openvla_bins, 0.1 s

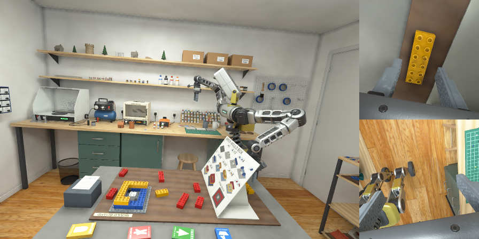R 164 -201 1663, -7 98 18, -7 -19 98, 110. L 401 356 953, -7 98 18, -99 -5 -10, 52. Base. Camera 1379, 7 -98 -18

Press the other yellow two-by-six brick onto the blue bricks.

128 128 128 128 128 128 255 128 128 128 128 128 128 121 128 128 128
